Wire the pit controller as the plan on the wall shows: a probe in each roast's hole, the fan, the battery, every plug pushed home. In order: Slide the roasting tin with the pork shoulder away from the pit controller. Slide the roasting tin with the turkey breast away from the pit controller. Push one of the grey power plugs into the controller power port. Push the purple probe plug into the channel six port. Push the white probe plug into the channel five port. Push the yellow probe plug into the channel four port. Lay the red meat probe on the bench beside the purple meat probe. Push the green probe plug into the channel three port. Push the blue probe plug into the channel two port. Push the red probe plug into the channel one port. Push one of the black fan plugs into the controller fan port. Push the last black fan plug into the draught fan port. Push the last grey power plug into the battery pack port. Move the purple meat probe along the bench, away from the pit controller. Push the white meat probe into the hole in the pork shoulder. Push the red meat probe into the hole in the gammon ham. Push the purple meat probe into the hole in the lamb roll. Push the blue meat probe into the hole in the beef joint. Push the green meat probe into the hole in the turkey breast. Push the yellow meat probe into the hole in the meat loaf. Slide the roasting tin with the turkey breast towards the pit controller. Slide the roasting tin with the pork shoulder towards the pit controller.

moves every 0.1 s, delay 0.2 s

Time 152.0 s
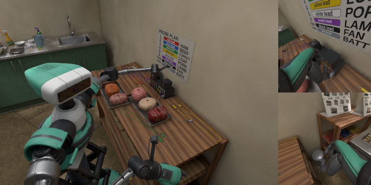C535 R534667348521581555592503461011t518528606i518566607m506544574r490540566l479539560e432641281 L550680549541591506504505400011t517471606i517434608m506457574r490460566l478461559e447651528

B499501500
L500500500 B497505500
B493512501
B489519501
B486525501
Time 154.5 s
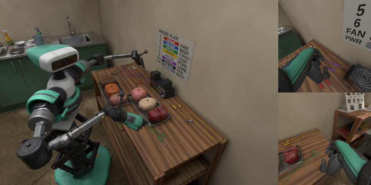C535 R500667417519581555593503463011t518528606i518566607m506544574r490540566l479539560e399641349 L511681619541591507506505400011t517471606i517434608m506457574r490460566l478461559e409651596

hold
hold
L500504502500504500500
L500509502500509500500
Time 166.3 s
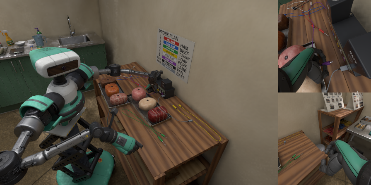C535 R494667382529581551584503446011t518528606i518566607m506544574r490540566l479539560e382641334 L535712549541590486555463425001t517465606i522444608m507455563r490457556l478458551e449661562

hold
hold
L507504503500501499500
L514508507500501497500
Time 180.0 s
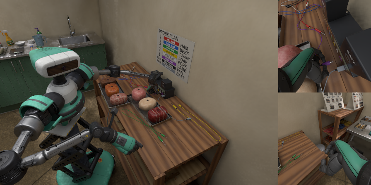C535 R494667382529581551584503446011t518528606i518566607m506544574r490540566l479539560e382641334 L537717550546588485550461423001t518465606i519444608m507454562r490456555l477458551e448663562

L501500500t501487493
L506502503500502498500
L510505506500504497500
L511509507501505497500
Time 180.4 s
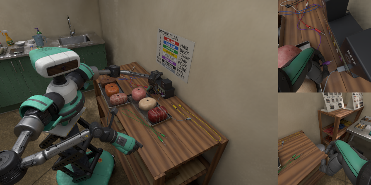C535 R494667382529581551584503446011t518528606i518566607m506544574r490540566l479539560e382641334 L538717551546588485550461423001t519465606i520444608m507455562r490456556l478458551e448664562

L510512506501505498500
L508511505501504498500
L505508503
L502505502500501499500
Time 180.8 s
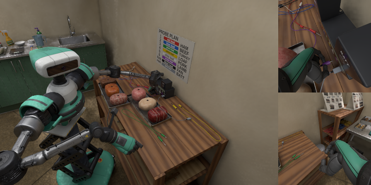C535 R494667382529581551584503446011t518528606i518566607m506544574r490540566l479539560e382641334 L542721553548586482543460419001t519465606i520444608m507455562r490456556l478458551e449665561

hold
hold
hold
L501499499500498501500
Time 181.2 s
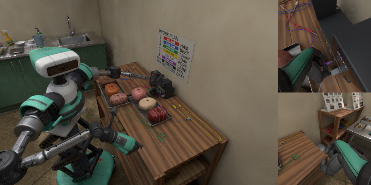C535 R494667382529581551584503446011t518528606i518566607m506544574r490540566l479539560e382641334 L543723554548586482542459419001t519465606i520444608m507455562r490456556l478458551e449665560

L503499500499496501500
L505499501499496501500
L506500503
L507499504
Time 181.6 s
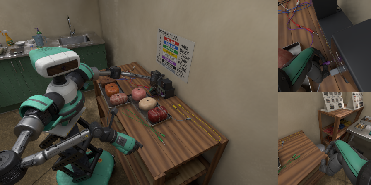C535 R494667382529581551584503446011t518528606i518566607m506544574r490540566l479539560e382641334 L544722554548586483545459421001t519465606i520444608m507455562r490456556l478458551e450665558

L507498504e505495496
L507498503t502485492i502514491
L507498502t502483490i502516489
L507497502t503480488i503518487
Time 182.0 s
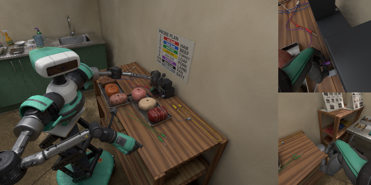C535 R493667382529581551584503446011t518528606i518566607m506544574r490540566l479539560e382641334 L546722555548586483546459421001t518465606i519444608m507455562r490456556l478458551e452664557

L507497502t504478487i505520485
L508497501t504477485i505522483
L509498500t505476484i506524482
L509500501t505477484
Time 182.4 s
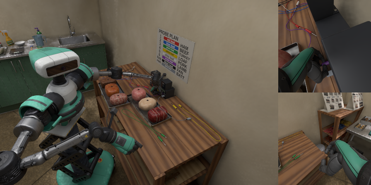C535 R493667382529581551584503446011t518528606i518566607m506544574r490540566l479539560e382641334 L547722555547586483546459421000t517464606i518443608m507455562r490456556l478458551e453664555

L508501502t505477484
L507500504
L507500505
L505499503
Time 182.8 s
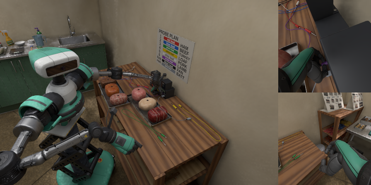C535 R493667382529581551584503446011t518528606i518566607m506544574r490540566l479539560e382641334 L548722556548586484546459421000t516463606i518443608m507455562r490456556l478458551e454664555

L504497502
L505498501
L505499501
L503500501
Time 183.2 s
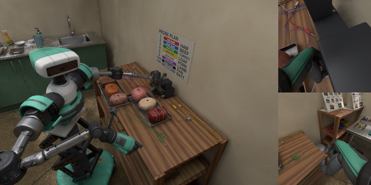C535 R493667382529581551584503446011t518528606i518566607m506544574r490540566l479539560e382641334 L548722556548586483546459421000t516463606i518443608m507455562r490456556l478458551e454664555

L500500501
L500500501
hold
hold
L499500500
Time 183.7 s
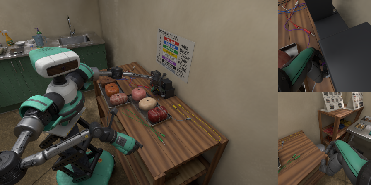C535 R494667382529581551584503446011t518528606i518566607m506544574r490540566l479539560e382641334 L548722556548586483546459421000t517464606i518443608m507455562r490456556l478458551e453664555

L498500499
Lt503478484i505522483
Lt503477484
Lt503476483i506523482
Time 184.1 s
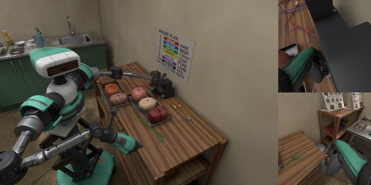C535 R494667382529581551584503446011t518528606i518566607m506544574r490540566l479539560e382641334 L548722556548586483546459421000t518464606i518443608m507455562r490456556l478458551e453664556

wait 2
L502499501
L505499502
L507499503
L508499504
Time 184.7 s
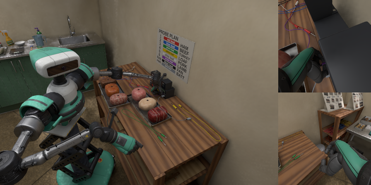C535 R493667382529581551584503446011t518528606i518566607m506544574r490540566l479539560e382641334 L548722556548586483546459421000t517464606i518443608m507455562r490456556l478458551e453664555

hold
hold
L504500502
L501500500
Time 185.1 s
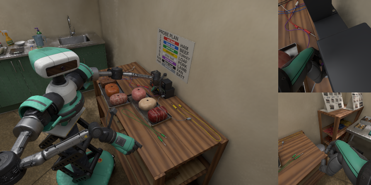C535 R493667382529581551584503446011t518528606i518566607m506544574r490540566l479539560e382641334 L548722556548586483546459421000t515463606i518443608m507455562r490456556l478458551e454664554

hold
hold
L502499500
hold
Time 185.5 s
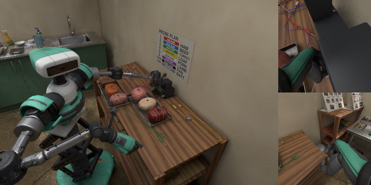C535 R494667382529581551584503446011t518528606i518566607m506544574r490540566l479539560e382641334 L548722556548586483546459421000t516463606i518443608m507455562r490456556l478458551e453664555

hold
L501499500t503482488i504519487
R500500499500501500500 L500498500t501493497i501507497
R500503490500504501500 L498493501t500501500i500500501
R500507479499509501500 L497486502t500501500i500499500
R500511467499514502500 L495474501t500502499i500499499
R499513460498517503500 L493465498500501500500t500503500i500498499
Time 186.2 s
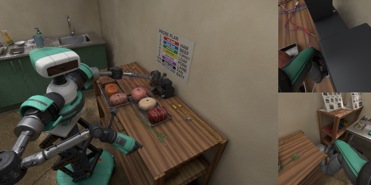C535 R494668380531581550582504443011t518528606i518566607m506544574r490540566l479539560e381641333 L548721557548586483546459421001t516464607i518442610m507455562r490456556l478458551e452664557

R500514456498518503500 L490464489501504499500t500507500i499493499m500501504r500502503l500502503
R500514456498519503500 L489469481501509498500t501506500i499493499m500501506r500501503l500501503
R500515456498519503500 L489476477502513497500t501504500m500500506r500502506l501502506
R501514456498519503500 L490482477502517496500m500500506r500501503l500500504
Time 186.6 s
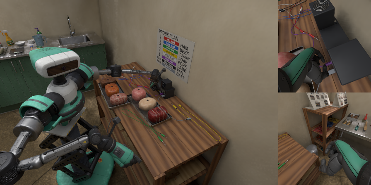C535 R494673363538583540567505426011t518528606i518566607m506544574r490540566l479539560e378643333 L544708554548586482542459419008t516469606i518437608m507455564r490458557l478459552e449660561

R501514456498519503500 L490487477502518496500m500501505l500500503e486493515
R501514456498519503500 L490487477502519495500m499501504r500500502l500500502
R500514456498519503500 L490486477502519495500m499501503
R500514457498519503500e510498501 L490487477503519495500m500500502
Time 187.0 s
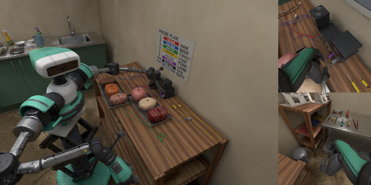C535 R495679345544586527544506411011t518528606i518566607m506544574r490540566l479539560e379644333 L540701544548584474520460411011t517472606i517434608m507456572r490459561l478460557e444658567

R501514457497519503500 L491486478502519495500r500500502l501500501
R502513459497518503500 L491486478502519495500
R501512466498515503500 L491486477502519495500r500500502
R500508474499511502500 L491486477502518495500r500501501l500501501
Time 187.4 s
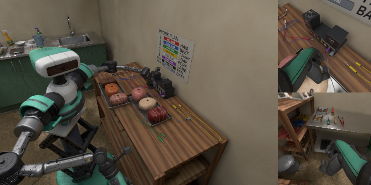C535 R495685326545588513519504402011t518528606i518566607m506544574r490540566l479539560e383643334 L536695534546581464493463407011t517472606i517434608m506457574r490459564l479460559e440656572

R500504486499506501500 L490486477502518495500r500501501
R500502495499503500500 L490486477502519495500
L491486478503519495500
L491486478503519495500
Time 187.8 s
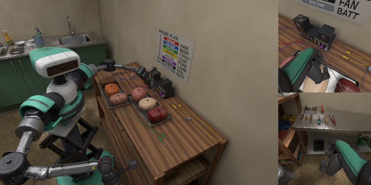C535 R495688317544590506506503400011t518528606i518566607m506544574r490540566l479539560e386644334 L532689524541580455467468411011t517472606i517434608m506456574r490460566l479461560e436654574

R500499501 L491486477502519495500
L491486477502519495500
L491486477502518495500
L491485477502518495500
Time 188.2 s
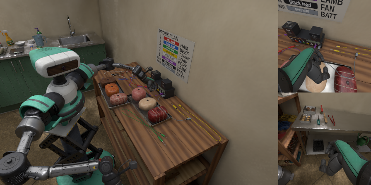C535 R495688317544589505506503400011t518528606i518566607m506544574r490540566l479539560e386644334 L528684515534579448442474423011t517472606i517434608m506456574r490460566l479461560e434653576

L492485477502519495500
L492485477502519495500
L491486477503519495500
L491486476502519495500
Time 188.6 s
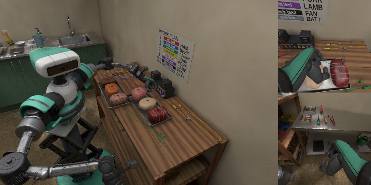C535 R495688317544589505506503400011t518528606i518566607m506544574r490540566l479539560e386644334 L525678505525579444422481440011t517472606i517434608m506456574r490460566l479461560e434652576

L491486476502519495500e503496498
L491485476502518495500e504496498
L491485476502518495500
L492487477502518496500
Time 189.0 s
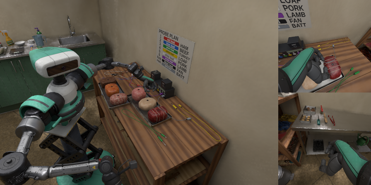C535 R495688317545589505506503400011t518528606i518566607m506544574r490540566l479539560e386644334 L521672495515579441408489462011t517472606i517434608m506456574r490460566l479461560e435651576

L493488481502515496500
L495491486501511497500
L497495492500507498500
L499498497500503500500
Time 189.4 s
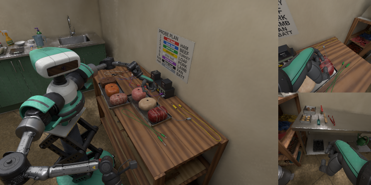C535 R495688317544589505506503400011t518528606i518566607m506544574r490540566l479539560e386644334 L517667487507581441402496483011t517472606i517434608m506456574r490460566l479461560e437651574

hold
hold
B500500501
B497505509
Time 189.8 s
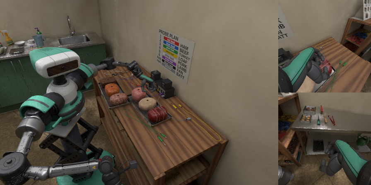C535 R495688317544589505506503400011t518528606i518566607m506544574r490540566l479539560e386644334 L517667485504581441401496487011t517472606i517434608m506456574r490460566l479461560e438652574

B493513524
B487522541
B482528555
B478534565
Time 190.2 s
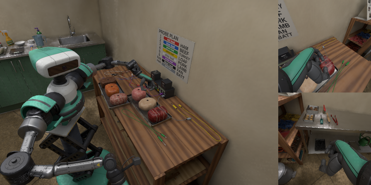C535 R503689329544589509512504401011t518528606i518566607m506544574r490540566l479539560e392644340 L514667498508581442402496481011t517472606i517434608m506456574r490460566l479461560e429652582

B477537571
L498499500 B476537572
B478534567
B481529558
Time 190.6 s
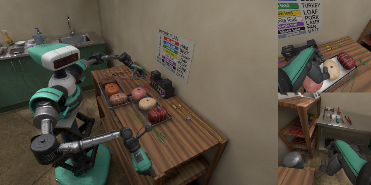C535 R519688373542589516530503405011t518528606i518566607m506544574r490540566l479539560e409644362 L498667541519581444407496463011t517472606i517434608m506456574r490460566l479461560e399651607

B486523544
B491514528
B497507514
B499508515
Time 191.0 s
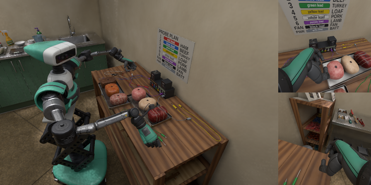C535 R524687404540589521542502409011t518528606i518566607m506544574r490540566l479539560e418644378 L481666568526580447413496451011t517472606i517434608m506456574r490460566l479461560e375651619

B498518527
B496528544
B495536558
B493541568
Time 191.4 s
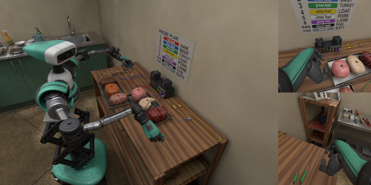C535 R530689420537589525549504413011t518528606i518566607m506544574r490540566l479539560e424644389 L475666580530581450417496445011t517472606i517434608m506456574r490460566l479461560e364652626

B492544572
B492543571
B494539565
B495533555
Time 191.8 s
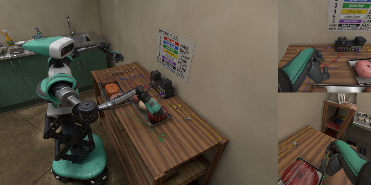C535 R533688473532589531565503424011t518528606i518566607m506544574r490540566l479539560e436644420 L448667620539581456429496429011t517472606i517434608m506456574r490460566l479461560e331651641

B496525541
B498515524
B500508513
B503510517
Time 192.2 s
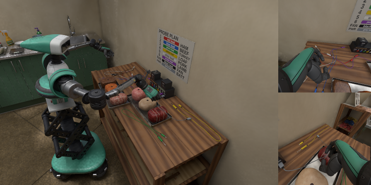C535 R530687505528590534574502433011t518528606i518566607m506544574r490540566l479539560e441644440 L427667640545580461438496421011t517472606i517434608m506456574r490460566l479461560e309651647

B505519532
B508529548
B509537560
B510542569
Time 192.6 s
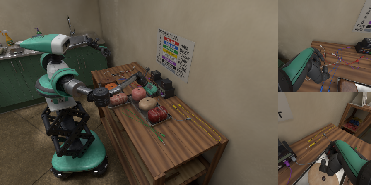C535 R530689526525589538579504439011t518528606i518566607m506544574r490540566l479539560e445644455 L417666651547581466445496416011t517472606i517434608m506456574r490460566l479461560e297652650

B509544572
B509542570
B508537562
B507529550
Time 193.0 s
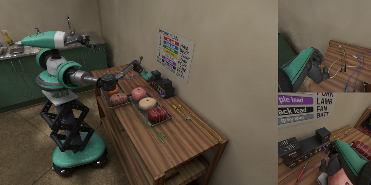C535 R518688580517590541590503456011t518528606i518566607m506544574r490540566l479539560e450644493 L382667682553581475463496407011t517472606i517434608m506456574r490460566l479461560e266651656

B505520535
B503511518
B504507513
B509511521
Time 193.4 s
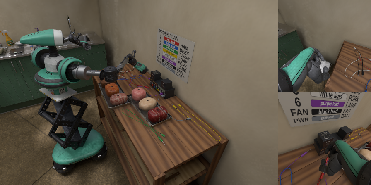C535 R507688608513590542594502466011t518528606i518566607m506544574r490540566l479539560e449644514 L361667694556580480473496404011t517472606i517434608m506456574r490460566l479461560e249651655

B515519539
B520527553
B524533565
B526536571
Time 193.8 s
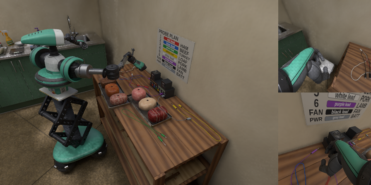C535 R500688632508589544597504475011t518528606i518566607m506544574r490540566l479539560e450644534 L346666703557581487482496402011t517472606i517434608m506456574r490460566l479461560e237652656

B526536572
B525534568
R501499497 B522530560
B517523547
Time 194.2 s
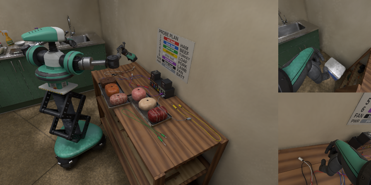C535 R474688682500589545600503494011t518528606i518566607m506544574r490540566l479539560e445644575 L309667722559581498502496400011t517472606i517434608m506456574r490460566l479461560e212651653

B511515531
B506507514
hold
hold
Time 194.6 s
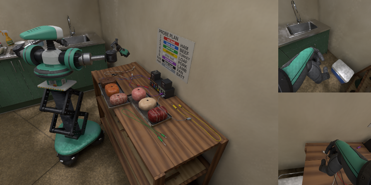C535 R457688704496590544600503504011t518528606i518566607m506544574r490540566l479539560e439644595 L289667728559581503512496401011t517472606i517434608m506456574r490460566l479461560e200651649

hold
hold
hold
hold
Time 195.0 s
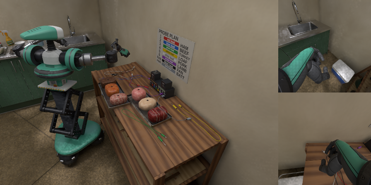C535 R458688704495589545600503504011t518528606i518566607m506544574r490540566l479539560e440644595 L290667727559581504512496401011t517472606i517434608m506456574r490460566l479461560e201652649

hold
hold
hold
R501501500500501500500
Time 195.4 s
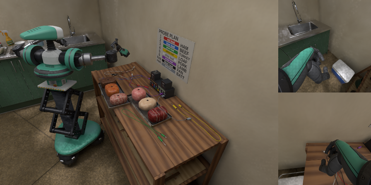C535 R458688703495589545600503504011t518528606i518566607m506544574r490540566l479539560e440644595 L290666727559581504511496401011t517472606i517434608m506456574r490460566l479461560e201651649

R507507501499504500500
R514516501499508499500
R523526502498512499500
R529532503498515499500
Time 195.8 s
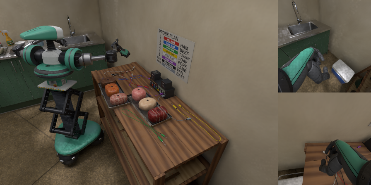C535 R461691704498590544600503499011t518528606i518566607m506544574r490540566l479539560e439645597 L290667727559581504512496401011t517472606i517434608m506456574r490460566l479461560e201651649

R530536504497517498500
R526538503498515498500
R520538502499510499500
R514535500
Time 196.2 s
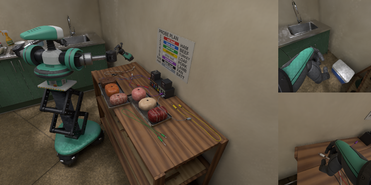C535 R473705705508591540597501478011t518528606i518566607m506544574r490540566l479539560e436649607 L290667727559581504512496401011t517472606i517434608m506456574r490460566l479461560e201651649

R508529500500501499500e496507509
R504522499
R501512501
hold
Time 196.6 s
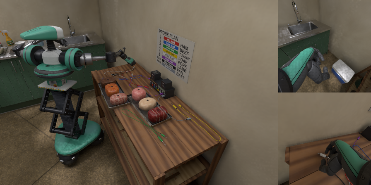C535 R477718705511591540597500474011t518528606i518566607m506544574r490540566l479539560e434652611 L290667727559581503512496401011t517472606i517434608m506456574r490460566l479461560e201652650

hold
hold
R500499499
hold
R503503499
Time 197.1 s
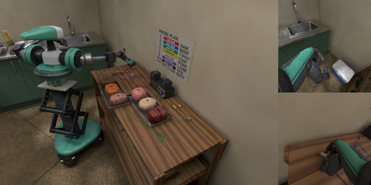C535 R477719705511591539597500474011t518528606i518566607m506544574r490540566l479539560e434653611 L290667727559581504511496401011t517472606i517434608m506456574r490460566l479461560e201652650

R509511497
R513517496
R512518496
R508515498
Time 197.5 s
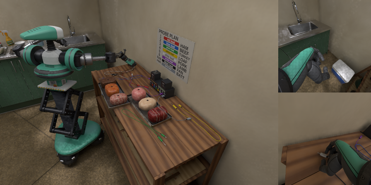C535 R480723704511591539597500474011t518528606i518566607m506544574r490540566l479539560e434654611 L290667727559581503511496401011t517472606i517434608m506456574r490460566l479461560e201652650

R504513498499501500500
R501509499
R500504500500500500500
Rt499500501
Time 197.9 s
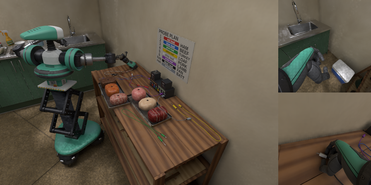C535 R482728704511592539596500473011t518528606i518566607m506544574r490540566l479539560e433657613 L290667727559581504512496401011t517472606i517434608m506456574r490460566l479461560e201652650

hold
hold
Rt499504501i500496501
hold
Ri500495500
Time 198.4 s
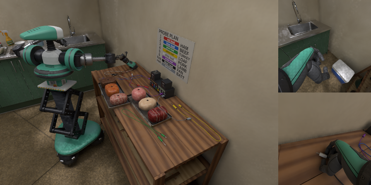C535 R482728704511591539596500474011t518529606i518566607m506544574r490540566l479539560e433657613 L290667727559581504511496401011t517472606i517434608m506456574r490460566l479461560e201652650

Rt500503500i501495500
Ri501495500
Ri500495500
Ri499500500
